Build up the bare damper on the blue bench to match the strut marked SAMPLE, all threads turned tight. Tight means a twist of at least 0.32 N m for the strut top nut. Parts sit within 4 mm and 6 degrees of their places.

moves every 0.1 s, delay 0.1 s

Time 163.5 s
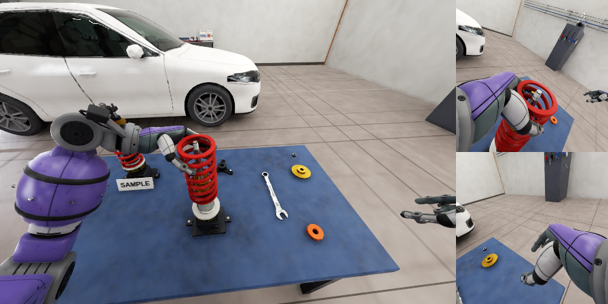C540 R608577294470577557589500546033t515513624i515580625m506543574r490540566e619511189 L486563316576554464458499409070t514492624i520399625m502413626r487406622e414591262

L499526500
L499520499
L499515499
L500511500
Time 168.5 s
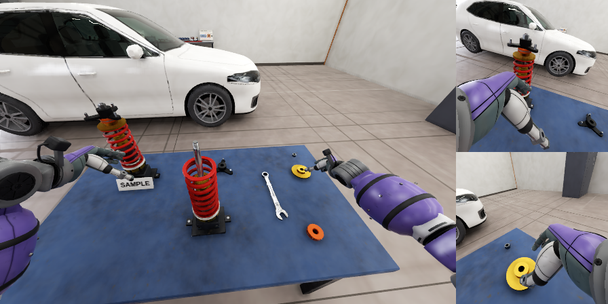C540 R596619368464578552582500557039t515510624i515584625m506543574r490540566e601568255 L426577328550576541564500423096t515512623i521395624m504394626r488393622e403591235

hold
L500500500
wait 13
R496508506
R492515511e487503513
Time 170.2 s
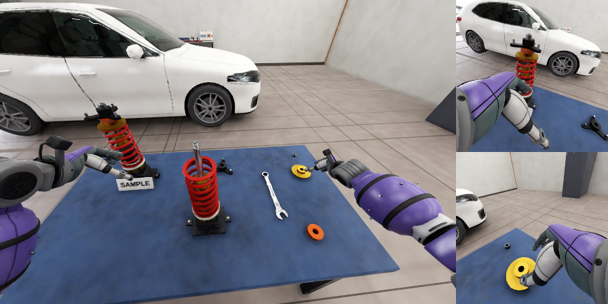C540 R596620368464578552582500557039t515510624i515584625m506543574r490540566e600569256 L425577328549577541565499424096t515512623i521395624m504394626r488393622e403591235

R491518512e484503515
R494516510
R495516507
R496516505
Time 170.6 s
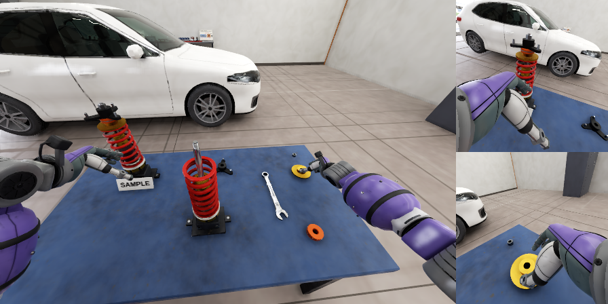C540 R593627373464577552582500557039t515510624i515584625m506543574r490540566e593571262 L425577328549577541565499424096t515512623i521395624m504394626r488393622e403591235

R497515503
R499513502
hold
R500502500
